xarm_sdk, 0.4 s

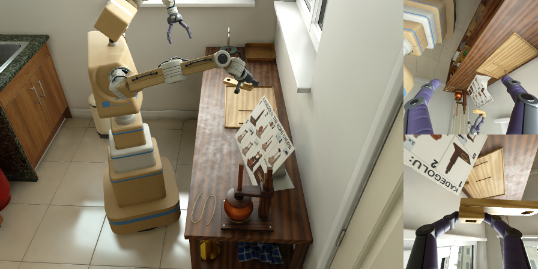R 622 -349 380, 49 49 -72, -71 71 0, 35, tips 0 -26 145, 0 26 146. L 404 218 386, 13 -52 -85, 97 24 0, 115, tips 0 66 146, 0 -65 146. Base. Camera 73 -1654 1273, 17 74 -65, 97 -25 -3
right.set_servo_cartesian([622.0, -349.5, 380.1, 179.8, 43.9, -135.0])
right.set_gripper_position(237)
right.move_thumb(0.0, -25.6, 145.4)
right.move_index(0.0, 26.2, 146.3)
left.set_servo_cartesian([403.8, 218.4, 385.7, -180.0, 32.1, 103.7])
left.set_gripper_position(774)
left.move_thumb(0.0, 66.3, 146.2)
left.move_index(0.0, -65.1, 146.3)
base.move(0.0, 0.0, 0.0)

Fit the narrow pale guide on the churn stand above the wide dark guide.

right.set_servo_cartesian([621.2, -350.7, 380.4, 179.8, 43.9, -135.1])
right.set_gripper_position(138)
right.move_thumb(0.0, -9.3, 140.4)
right.move_index(0.0, 2.1, 138.3)
left.set_servo_cartesian([403.0, 217.2, 386.3, -180.0, 32.1, 103.7])
left.set_gripper_position(775)
left.move_thumb(0.0, 66.1, 146.2)
left.move_index(0.0, -65.3, 146.1)
base.move(-34.6, -74.6, 2.7)
